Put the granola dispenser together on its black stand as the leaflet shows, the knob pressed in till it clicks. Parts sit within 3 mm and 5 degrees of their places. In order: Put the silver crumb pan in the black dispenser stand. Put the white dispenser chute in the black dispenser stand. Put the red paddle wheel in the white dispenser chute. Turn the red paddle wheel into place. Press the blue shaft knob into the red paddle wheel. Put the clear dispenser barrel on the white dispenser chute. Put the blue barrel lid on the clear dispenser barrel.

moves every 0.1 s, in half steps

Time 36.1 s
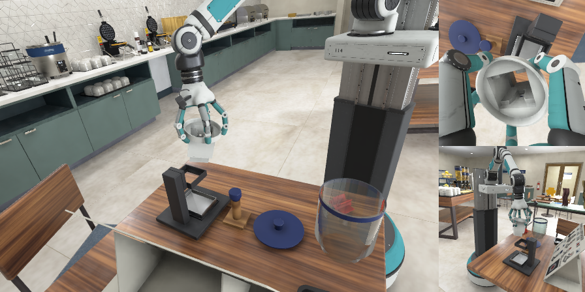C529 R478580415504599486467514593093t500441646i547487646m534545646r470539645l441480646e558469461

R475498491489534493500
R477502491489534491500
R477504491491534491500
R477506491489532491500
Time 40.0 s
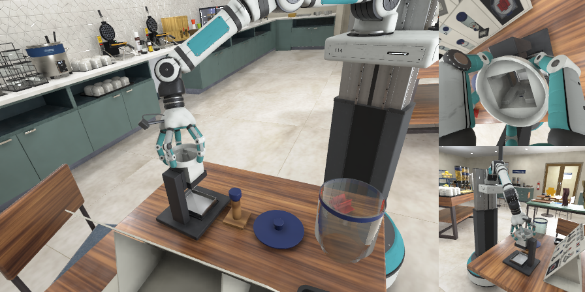C529 R464596408507593463532533589093t500441646i547487646m534545646r471539645l441480646e548496464

hold
hold
hold
R504498500t499514498i484500497m486493498r512485497l522507498
Rt500499500i499500500m500500501r500500501l500500501
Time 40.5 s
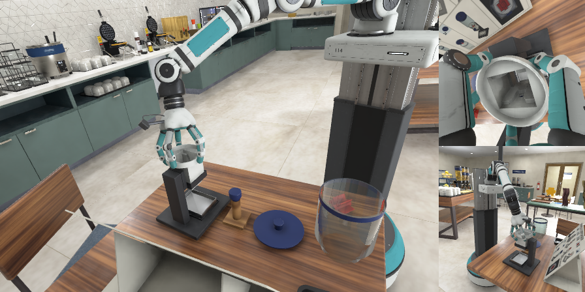C529 R464596408507593463532533589094t500440646i548487646m534545646r470539646l440480646e547496464

Ri500499500m500501500
R502498502i500499500m500501500l499500500
Rt500501500i500499500m499501500r501499500
Rt500499500m500502500
Rt500496500i504497500m502505500r499502499l496499500
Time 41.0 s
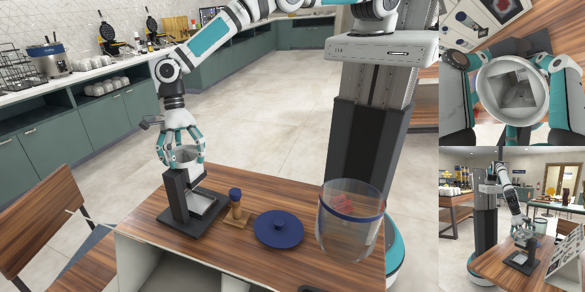C529 R464596408507593463532533589099t500438646i550487646m536546646r468542646l438480646e547496464

Rt500492500i512493500m504510500r494510500l492498500
Rt500489500i520490499m506513500r489518499l489497500
Rt500490500i518492500m506510500r487520499l490497500
Rt500495500i510496500r493510500l495498500
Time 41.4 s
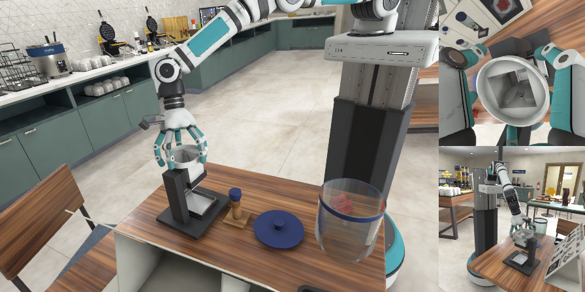C529 R464596408507593463532533589122t500428646i563480646m541556646r461554646l430477647e547496464

Rt500499500r498503500l499500500
Rt500502500r501498501l501500500
Rl502501500
R502492502l503501500
R501482506l503501500
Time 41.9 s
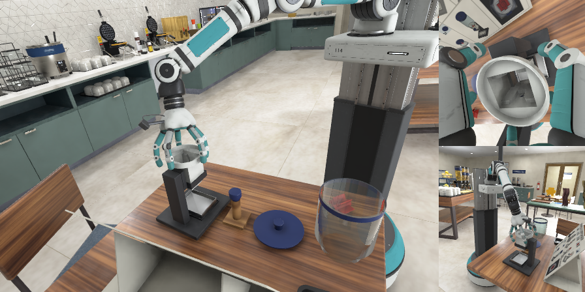C529 R464596408507593463532533589130t500427646i570477646m543559646r457559647l428477647e547496464

R500466514
R499448522
R499434526
R499432526
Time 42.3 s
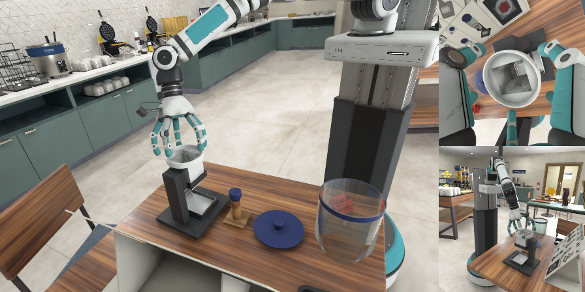C529 R463586412507593463532533589130t500427646i570477646m543559646r457559647l430477647e548488466

R499442522
R500460518
R499476510
hold
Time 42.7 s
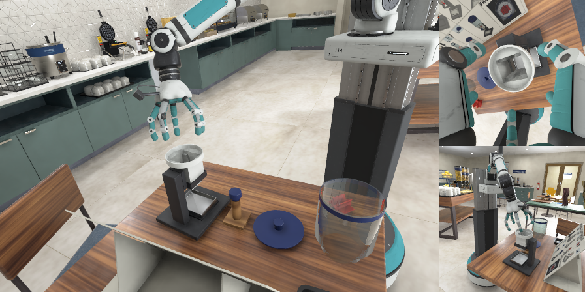C529 R463578416507593463532533589130t500427646i570477646m543559646r457559647l430477647e549482468

hold
hold
R512498501504500500500t500503500i496501500m497497500r502497500l503501500
R520498498510498503500t500506500i493502500m495494500r504495500l507502500
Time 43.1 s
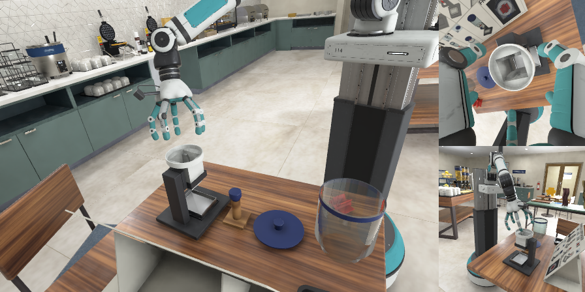C529 R464577416507593465532531589127t500429646i568478646m542558646r458558647l431478647e550481468

R535498496517496506500t500509500i490503500m494491500r506492500l510503500
R549502494521494507500t500509500i489504500m493490500r506491500l511503500
R563504491527490511500t500507500i489504500m493490500r507491500l511504500
R572506490529486513500t500505500i489504500m493491500r507491500l511504500
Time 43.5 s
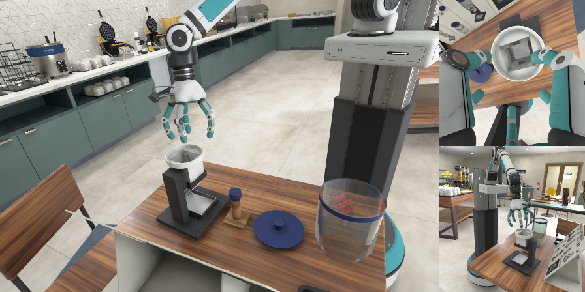C529 R474578415501598481525518595103t500439646i556482646m534547646r465548647l444482647e555471463

R578506491528484515500t500505500i489504500m493491500r507490500l511504500
R578508491526480517500t500506500i489504500m493491500r507490500l511504500
R578510491524478519500t500508500i489504500m493490500r507490500l511504500
R575514493520476518500t500509500i489503500m493490500r507490500l511504500
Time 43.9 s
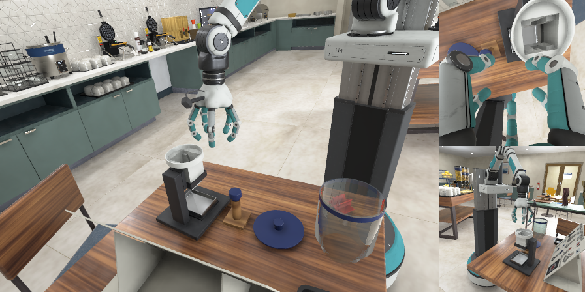C529 R490581413489599498509503600079t500446646i543486646m526536646r474536647l457486647e566458457

R577516493518474518500t500510500i489503500m493490500r507490500l512503500
R577516493514470516500t500511500i489503500m493491500r507490500l512503500
R579518493510468515500t500511500i489504500m493491500r507490500l512503500
R579522495509468513500t500511500i489504500m493491500r507490500l511504500
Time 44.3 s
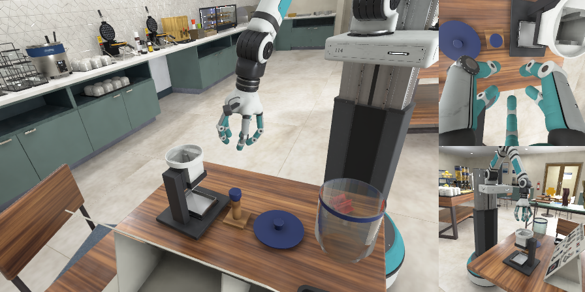C529 R504584412478597504489494599055t500458646i532490647m519527647r481526647l468489647e576450453

R579524495505468511500t500511500i489504500m494491500r505494500l511504500
R579526495501466508500t500511500i495502500m497496500r504495500l505502500
R581528496497464506500t500511501i495501500m498496500r503497500l504501500
R581530496494464501500t500503499i496501498m498496498r503496498l505501498
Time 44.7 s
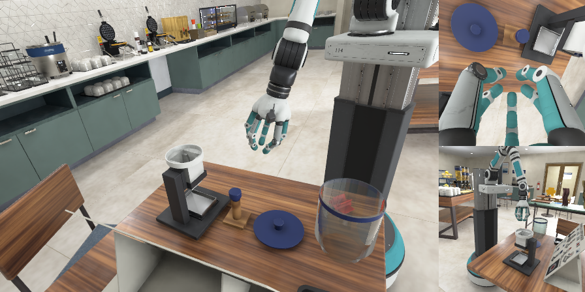C529 R524591410471596497462491592033t500473647i522493647m514519647r486519647l478493647e583446451

R581534498490466497500t500509495i484505492m490486492r510486492l516505492
R579538497489466495500t500502500i499500500m499499500r500499500l501500500
R581542498489466493500m502503502l497499502
R581544498487468490500t500499503
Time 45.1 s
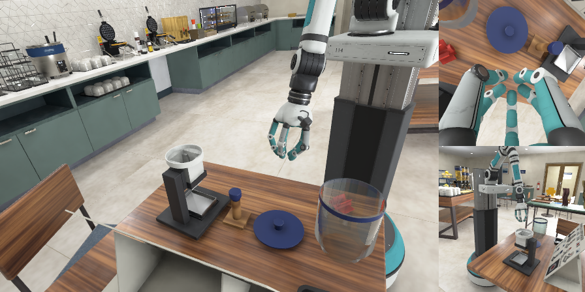C529 R541599409477596483440500580026t500476646i519494646m512516646r488516646l481494646e585446449

R583548498485468490500t500502499i498501499m499499499r501499499l502501499
R585554498483468488500t500502500i502500501m501501501r499501501l498500501
R583558498483470488500r499501500l498500500
R579558499482472486500i503499501l497499501
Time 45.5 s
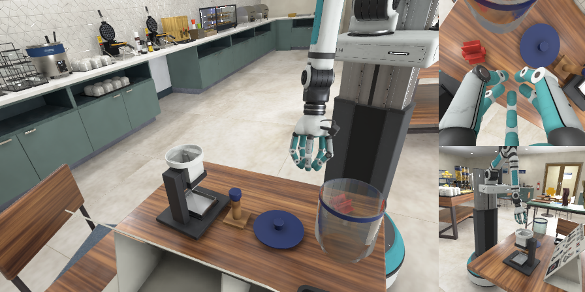C529 R558611407491594469424514564027t500478647i520494647m513517647r488517646l480494646e582451445

R575558499480474482500
R569558498481478478500
R559552499483484478500
R546544499486488478500
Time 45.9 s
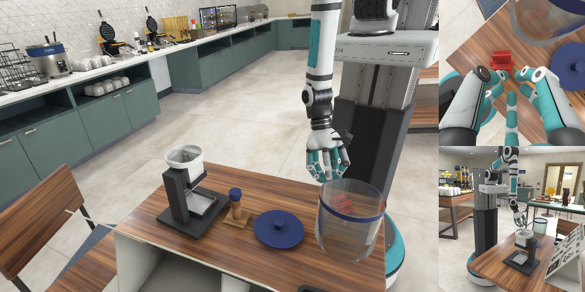C529 R573622406510590457419533549028t500478647i521493646m513517647r487517646l479493646e574463440

R532530502490492485500
R520518502493494489500
R510508503
hold
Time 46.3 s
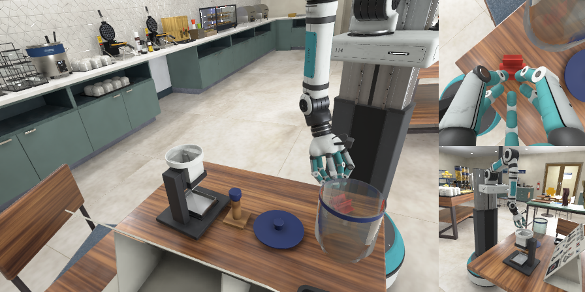C529 R577626406518587454420540545028t500478647i521493646m513517647r487517646l479493646e571470440

R500498502498500500500
R500498502
hold
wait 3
R498500504
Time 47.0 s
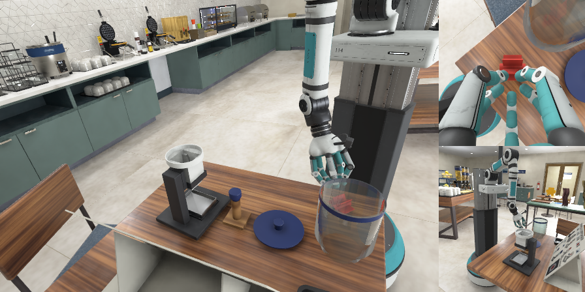C529 R577626406518587453420540545028t500478647i521493646m513517647r487517646l479493646e570470440

hold
hold
hold
R500502500
R502508496
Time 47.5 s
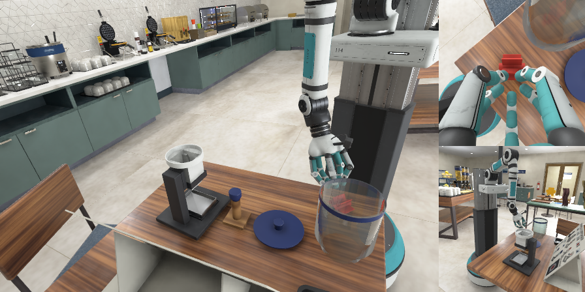C529 R576627406518587453420540545028t500478647i521493646m513517647r487517646l479493646e570471440

R503518492
R505524489
R506526487
R505524489
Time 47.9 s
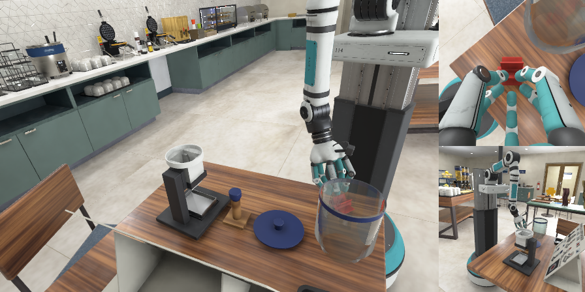C529 R577631403518587454420540545028t500478647i521493646m513517647r487517646l479493646e570475437

R505520493
R502512496
R500504498
R500500500
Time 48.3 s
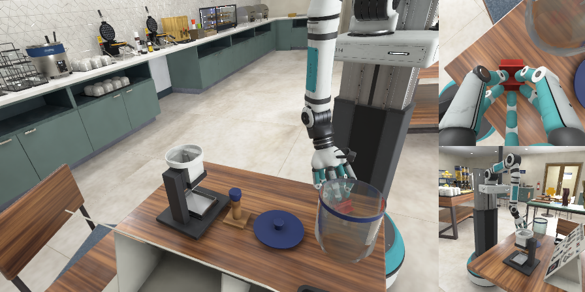C529 R578635402518587453420540545028t500478647i521493646m513517647r487517646l479493646e570479435

hold
Rt500502500i499500500m499498500r501499500l501501500
Rt500505500i495501500m497496500r503497500l505502500
Rt500509500i492503500m496495500r505494500l508503500
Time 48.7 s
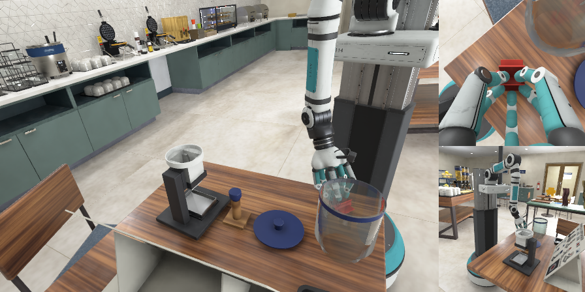C529 R578635401518587453420540545023t500481647i519494647m512515647r488516646l481494647e570479435

Rt500505500i490503500m496495500r506492500l505501500
Rt500505500i495502500m496495500r503496500l505501500
Rt500501499m498497499
Rt500507496i492503494m495492494r504494495l510503494
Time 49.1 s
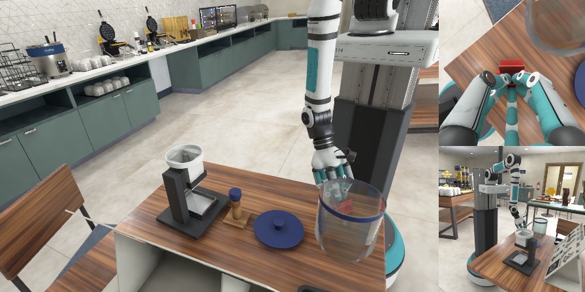C529 R578635401518587453420540545012t500485647i514495647m508512647r492511646l485496647e570479435

Rt500512493i483506489m491486489r509488490l517505489
R500496502t500516491i479507485m489482486r511484487l521506486
R500486502t500514492
R502474502r507490492l520504487
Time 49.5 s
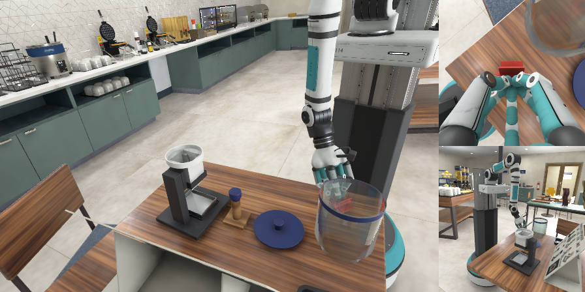C529 R578633401518587453420540545003t500489645i511496645m506511645r497504641l488498645e571478435

R502456502
R502446504
R500452502
R500466502
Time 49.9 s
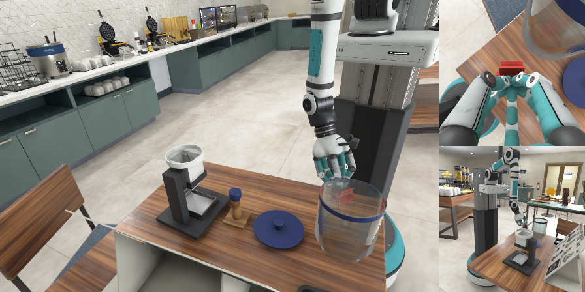C529 R578624401518587453420540545003t500489645i511496645m506511645r497504641l488498645e573469438

R500482502
hold
hold
R494494503500500504500
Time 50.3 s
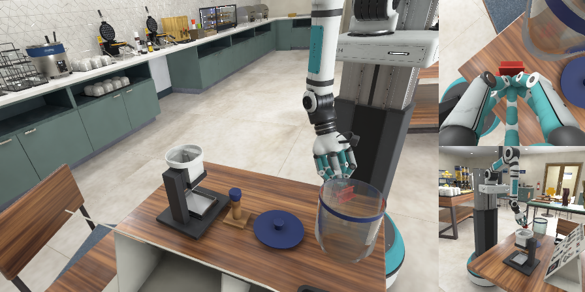C529 R578622401518587454420540545003t500489645i511496645m506511645r497504641l488498645e574467438

R488488503501498508500
R475478503502494514500i482507488m491482487l520503487
R465470506506492521500
R453462506507492527500
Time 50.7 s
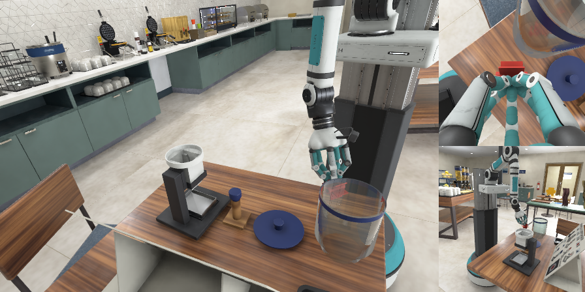C529 R571618402509590456414529542003t500489645i511496645m506511645r497504641l488497645e576462440

R445454506509490529500
R439446505510488531500
R435442506512488532500
R433438508515488530500
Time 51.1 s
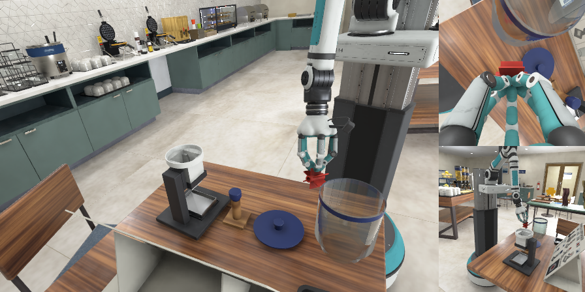C529 R559608403493592462407508536003t500489645i511496645m506511645r497504641l488497645e582451445

R429434508517488528500
R425432505517490526500
R423430507519492524500
R421428507519492524500t500513492m492482488l520502487
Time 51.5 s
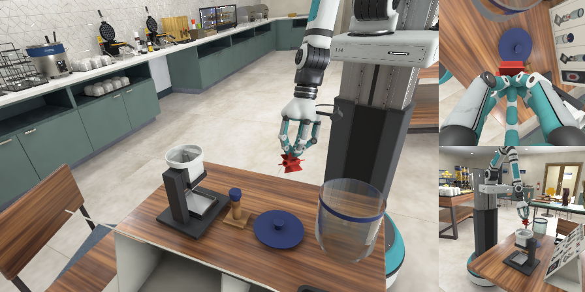C529 R543594404478594473405486528003t500489645i511496645m506511645r497504641l488497645e587443451

R421428507519492522500
R419430504520492520500
R419434506520494517500
R415438506520496515500
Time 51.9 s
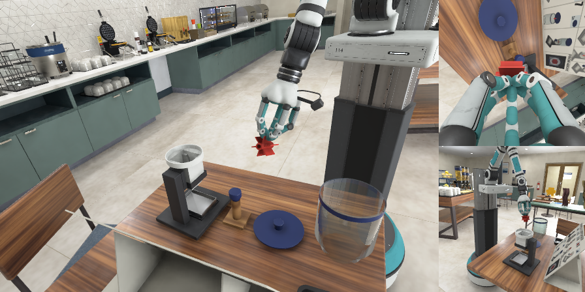C529 R523578405464592486407467518003t500489645i511496645m506510645r497504641l488497645e590438455

R410440507521496511500
R408446509519498506500
R406456509518498502500
R402470509515498496500
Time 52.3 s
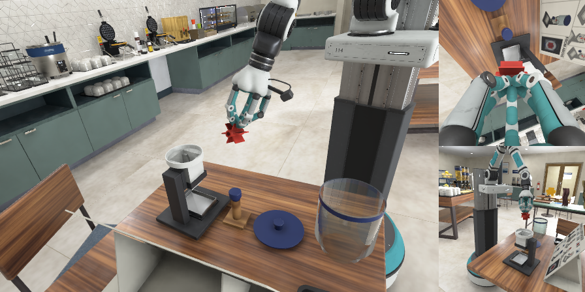C529 R503568406461592498408462511003t500489645i511496645m506510645r497504641l488497645e586440456

R400480508511496491500
R400496510508496487500
R402512512506494485500
R406532511502490480500
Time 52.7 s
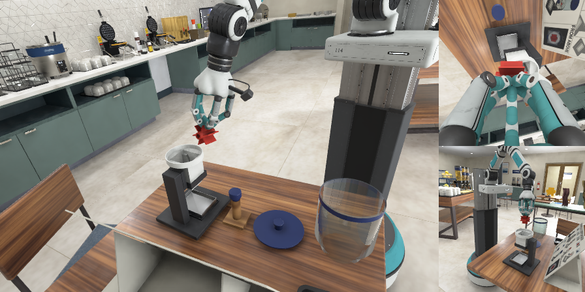C529 R482569408472596502404472505003t500489645i511496645m506510645r497504641l488497645e573452455

R412544510498488480500
R426548509494486481500i483508488m493482488l521501487
R443544509492486485500
R461532507491490491500
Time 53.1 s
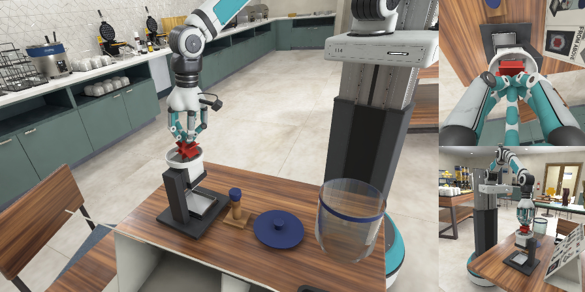C529 R468580409486599497401486497003t500489645i511496645m507510645r497504641l488497645e559471455

R477520503495494495500
R492508501496496498500
R500502502
hold
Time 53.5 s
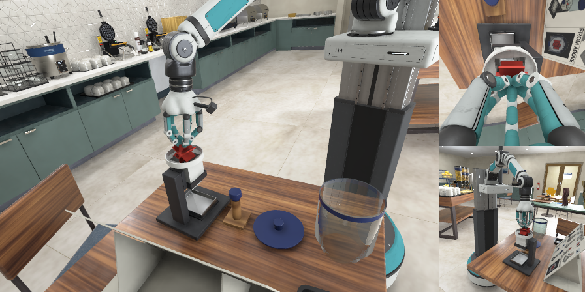C529 R466582409488599494401488495003t500489645i511496645m507510645r497504641l488497645e556477455

hold
hold
R500500502
R500504504500500502500
R500506504
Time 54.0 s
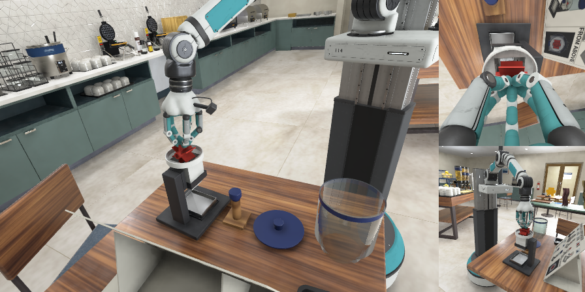C529 R465582409488599494401487495003t500489645i511496645m507510645r497504641l488497645e556477455

R500506504
R502506504t500514491i482508487m493481488
R503504504
R502502504
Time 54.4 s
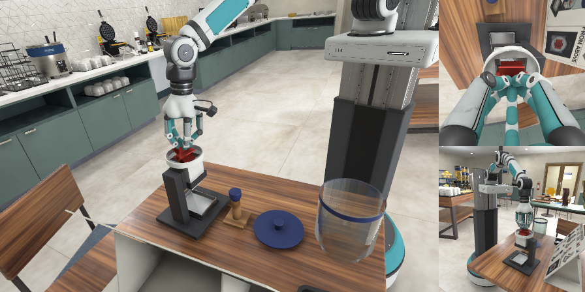C529 R465584410487599494401487495003t500489645i511496645m507510645r497504641l488497645e556478455

R502500502502502498500
R500502500506502497500
R500502498509500495500
R498504496509500493500
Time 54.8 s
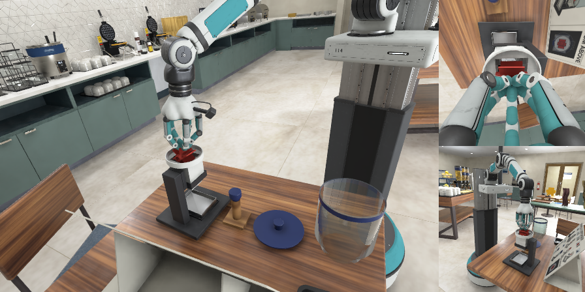C529 R465585410489599498401489495003t500489645i511496645m507510645r497504641l488497645e555482454

R498504496509500493500
R500506498509500495500
R502504500506500497500
R502500500
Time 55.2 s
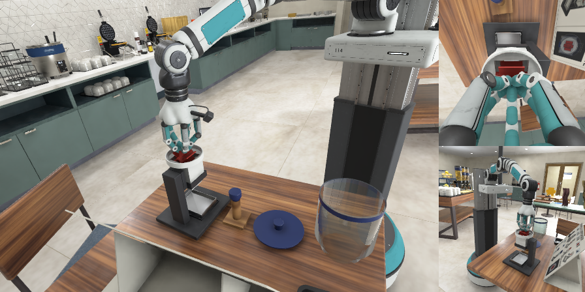C529 R465586409494600504400494495003t500489645i511496645m507510645r497504641l488497645e554489452

hold
hold
Ri482509487m494481488l521500487
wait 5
R504500502
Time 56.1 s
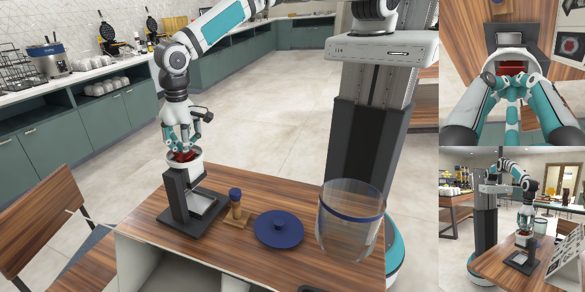C529 R465586409494600504400494495003t500489645i511496645m507510645r497504641l488497645e554490452

R504504502
R502508502
R502514502498500500500
R502518502
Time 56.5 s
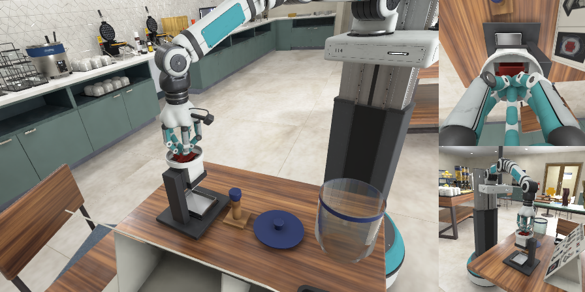C529 R465588409494600504400494495003t500489645i511496645m507510645r497504641l488497645e553491452

R504520502
R502518502
R502514502
R502510502
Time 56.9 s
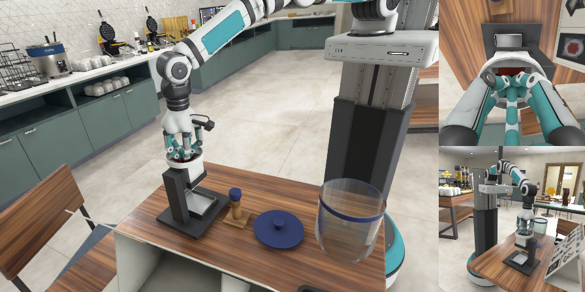C529 R465593409494600504400494495003t500489645i511496645m507510645r497504641l488497645e553494452

R502506500
R502502500
hold
Rt500515490i482510486l520499487
hold
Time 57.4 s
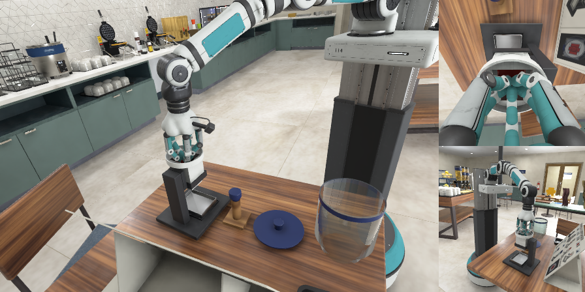C529 R465594409494600504400494495003t500489645i511496645m507510645r497504641l488497645e553495452

Rt500511493i486508491m494487492r505493495l515501491
Rt500504498i495503497m498495497r502498498l506500497
R502496502t500499500i500499500m501500500r499500500l499500500
Ri501500500
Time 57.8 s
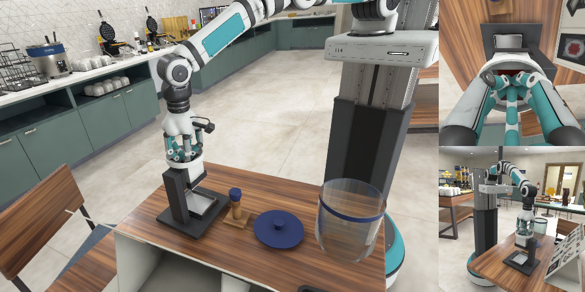C529 R465594409494600504400494495006t500487646i512495646m507512646r497505642l486497646e553495452

Rt500499500m501500500r500501500
Ri501501499r500501499l500499499
Rt500499499i502500499m501501499r499502499l499499499
Rt500499499r499501500
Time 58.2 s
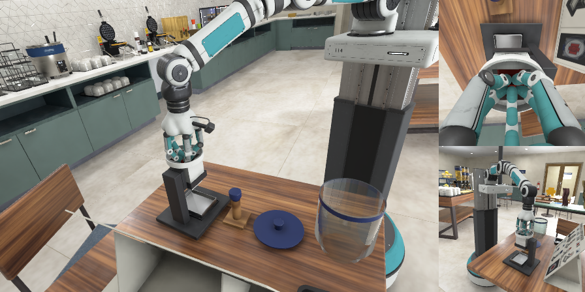C529 R465594409494600504400494495008t500485645i514495645m508513645r496506640l485497645e553495452

Rt500499499l500499500
hold
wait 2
R502496502
R502496502503500504500
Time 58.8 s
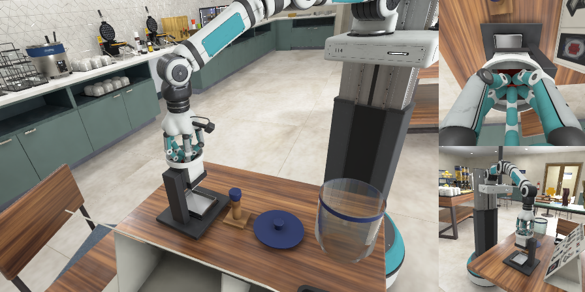C529 R465594409494600504400494495010t500485645i515495645m508514645r496506641l485496645e553495452

R502496502507500509500
R502496504510498515500
R499496506512500520500
R500494504514500522500
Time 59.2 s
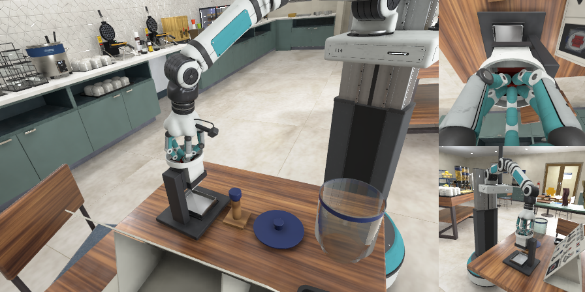C529 R464593409482598511402483494010t500485645i515495645m508514645r496506641l485496645e555489450

R500496504516500522500l501500499
R498496504514500522500t500501500l502500499
R496496503512500520500i499501500
R493496507512500518500
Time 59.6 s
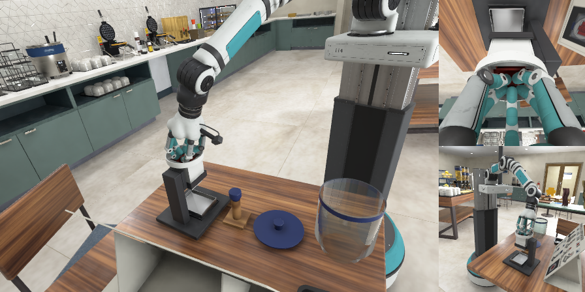C529 R463593410467592520405469491010t500485645i515494646m508514645r496506641l485496645e558486447

R493496509512500518500t500501500m501499500
R495498505510500515500t500499500i500501500r498502501l500499500
R500496504507500511500t500498501i502499501m501500501r496505504l498499501
R502498504t500497501m501501501r495506504
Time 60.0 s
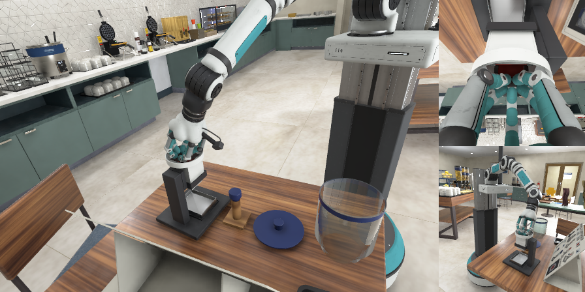C529 R461592411459587526409461489013t500484645i515495646m510513646r494509643l485495645e559485445

Rt500498501i503499501r496505503
Rr497504502
Rl499499501
hold
R502494502r499501501
